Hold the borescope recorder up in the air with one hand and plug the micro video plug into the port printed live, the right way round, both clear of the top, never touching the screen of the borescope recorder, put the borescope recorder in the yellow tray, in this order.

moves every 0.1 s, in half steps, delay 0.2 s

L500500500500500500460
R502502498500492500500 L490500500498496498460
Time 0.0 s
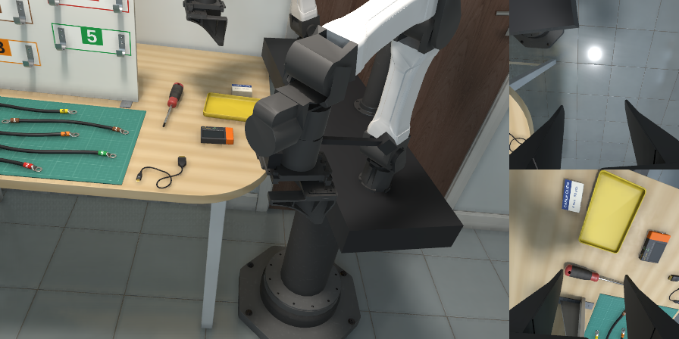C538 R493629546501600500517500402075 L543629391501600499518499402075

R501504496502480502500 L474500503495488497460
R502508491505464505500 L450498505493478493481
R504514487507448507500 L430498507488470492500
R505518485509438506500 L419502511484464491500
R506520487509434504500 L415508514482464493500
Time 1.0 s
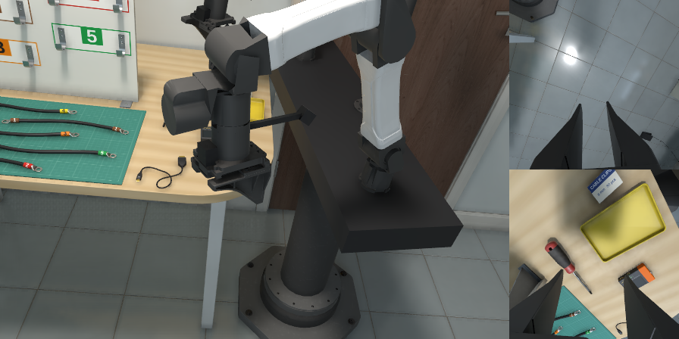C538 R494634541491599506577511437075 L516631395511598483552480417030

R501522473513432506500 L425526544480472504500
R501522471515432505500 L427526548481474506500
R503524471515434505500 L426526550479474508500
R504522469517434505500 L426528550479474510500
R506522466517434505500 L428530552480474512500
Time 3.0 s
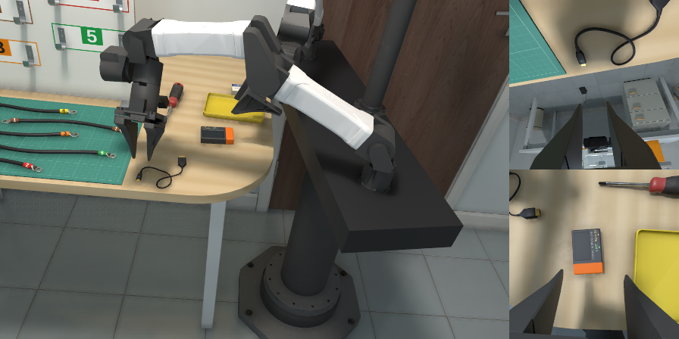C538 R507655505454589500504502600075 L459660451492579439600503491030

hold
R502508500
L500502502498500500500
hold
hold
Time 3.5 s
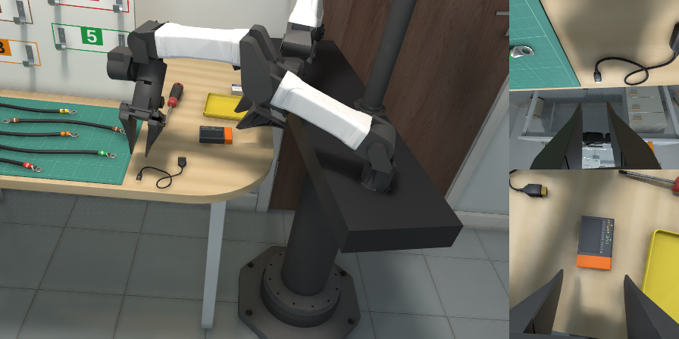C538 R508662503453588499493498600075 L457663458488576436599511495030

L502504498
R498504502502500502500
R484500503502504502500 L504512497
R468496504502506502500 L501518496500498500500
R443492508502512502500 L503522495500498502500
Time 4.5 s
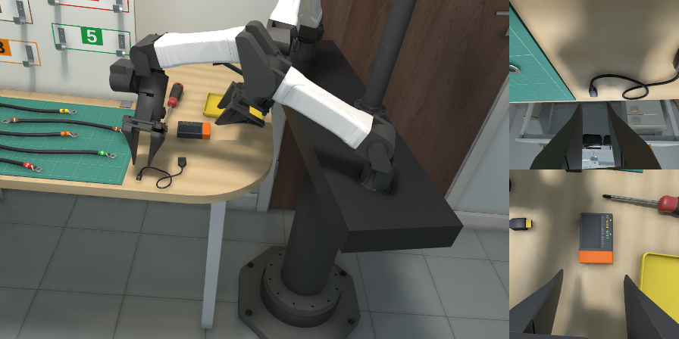C538 R495662505453588505504497600075 L458670456488576437599512496030

R490524502 L495504497
hold
R496504501
hold
R496504501
R490514500 L497500496502498502500
R480528500502502500500 L494506491503498504500
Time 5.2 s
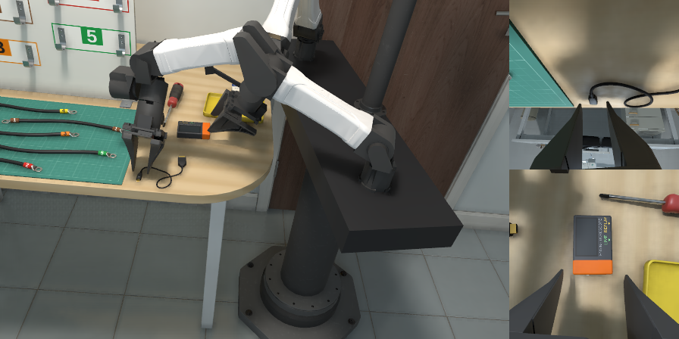C538 R492668506452588506505496600075 L458673455489576437599513497030

R479532498 L495508493
R487528496 L497508496
R495520497 L498504500
R495516497498500500460 L500504500500500500470
R497512496498500500460 L500506498
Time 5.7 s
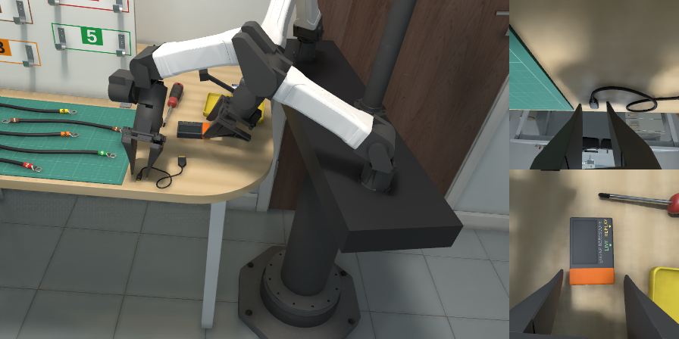C538 R489673506453588508507495600075 L457675454488577437599514498030

R498508498500498500460 L499508494
R498506502502498500490
R500508502502500500490
R500508502500500500490
hold
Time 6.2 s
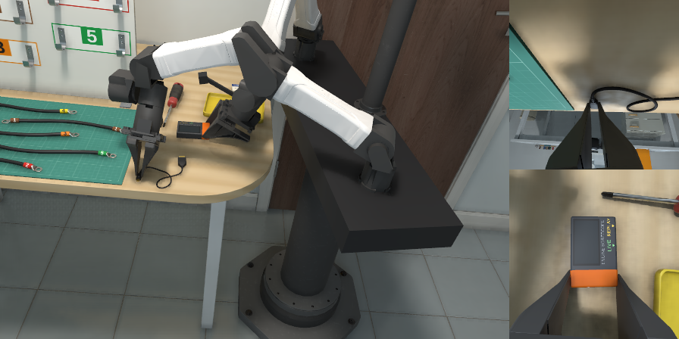C538 R489675505452588507506496600056 L457675454488577437599514498010

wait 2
R498484498 L502484498
R496456499500502498500 L504456497502500500500
R495420507493514497500 L508418497504504497500
R489394516485530497500 L511388504506510497500
R483400530477546496500 L520388511510526490500
R481428538475556494500 L529406513515540481500
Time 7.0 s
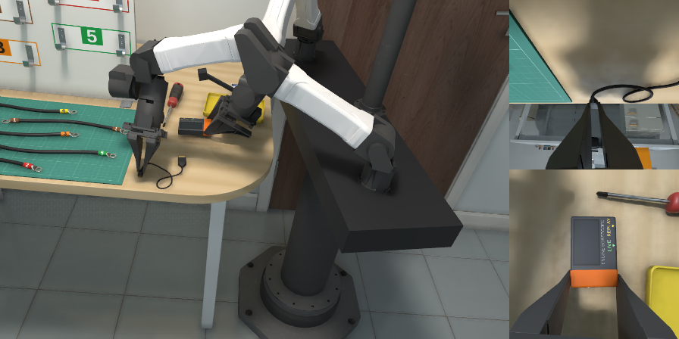C538 R489670507455589509509494599056 L459669454489577437599512498010

R486456545476562492500 L540436517518552474500
R492470546478564492500 L543458512517558472500
R496474543479564494500 L544474508516560475500
R497476541479564494500 L540480509515562481500
R501478538480564493500 L541482515514562485500
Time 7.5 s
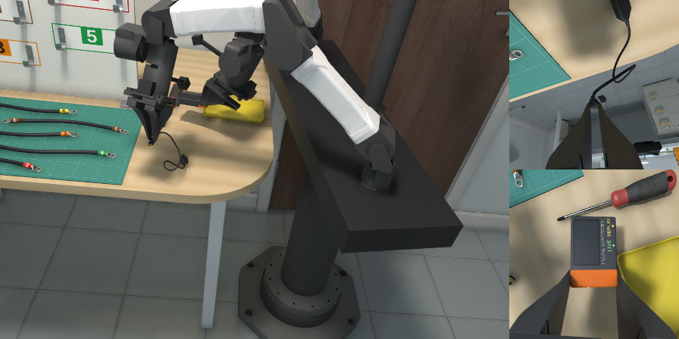C538 R488657517468594512551507586056 L465650457483586451594499466010

R505480538482564493500 L544482518512564488500
R510482533485564495500 L544484520511564492500
R514484530485564495500 L545486526509566494500
R517484525487564494500 L547490536508566497500
R516484521488566492500 L546492542506566499500
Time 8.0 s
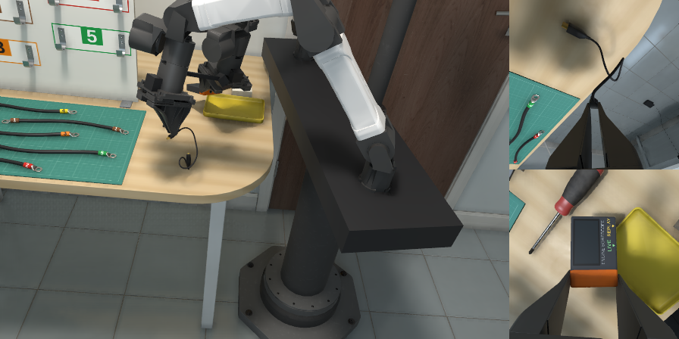C538 R490655527482598513588510547056 L476647460475593471564493424010

R517484515488566492500 L547492548504568499500
R521486512490566492500 L546492551504566501500
R524490510492564491500 L551494554505566503500
R527490505494566489500 L554496553503566506500
R528490499496566489500 L557500555501568506500
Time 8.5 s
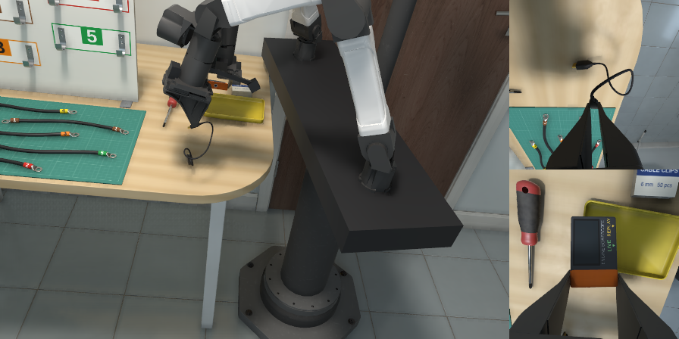C538 R495654532497599510600504495056 L486646470467594491516497401010

R528490497498566488500 L555502557501566508500
R530492495499566486500 L558502559501568508500
R530494495501564484500 L559502556502566510500
R529494491503564483500 L558502552502566512500
R526492487505564483500 L560504548502566512500
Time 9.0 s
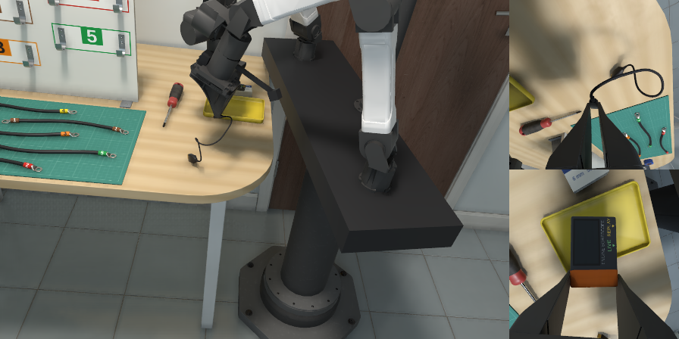C538 R502653532510599504583494445056 L499646484464592512462498407010

R524492485505566483500 L560504548503566514500
R521494484505564483500 L560506550503566514500
R516494487505554485500 L559508554505566515500
R511496492504540487500 L552510562505562517500
R508498499502524489500 L536514573504546513500
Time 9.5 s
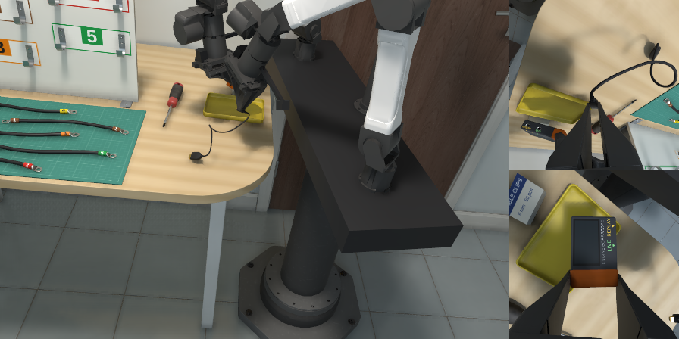C538 R508652529523597498543488411056 L513647496467589533421493440010

R508498501 L517518580502528510500
R508498501501504496500 L508518566
L506512546500506502500
L504506524
hold
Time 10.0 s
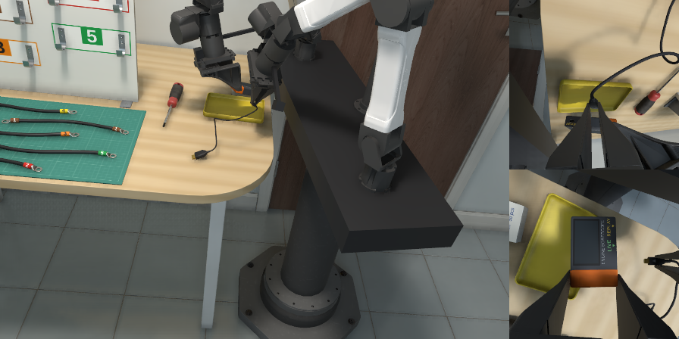C538 R508652527527596495526488404056 L520651511472585544407486467010

L497500507
hold
hold
hold
hold
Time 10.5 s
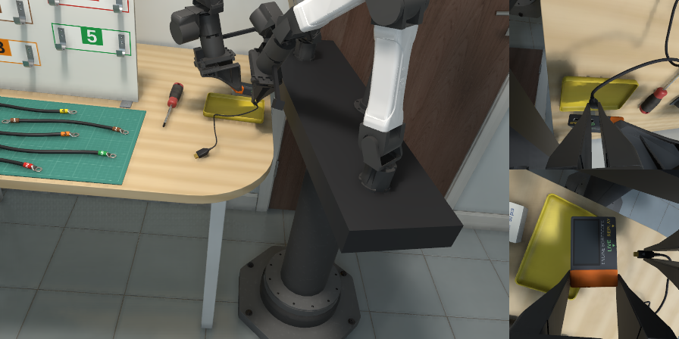C538 R508652527527596495526488404056 L521652514472585545406486469010

hold
hold
hold
hold
hold
hold
